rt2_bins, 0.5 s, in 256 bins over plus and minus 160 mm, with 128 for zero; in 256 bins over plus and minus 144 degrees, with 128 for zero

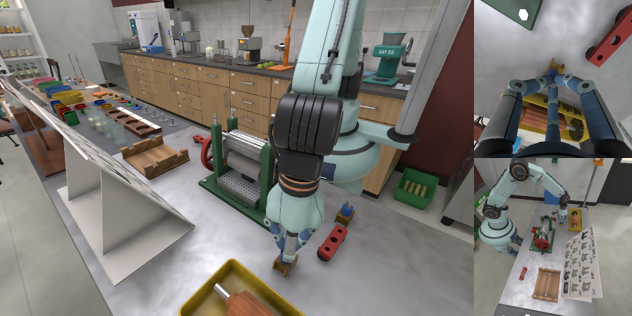R 490 156 58, -1 0 -100, -1 100 0, 7, tips 0 -11 146, 10 6 147, -10 6 147. Base. Camera 751 278 424, -61 -59 -52, -69 72 -1

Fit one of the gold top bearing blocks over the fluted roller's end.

0 128 128 162 128 128 128 255 128 129 127 127 127 127 130 127 126 128 128 128
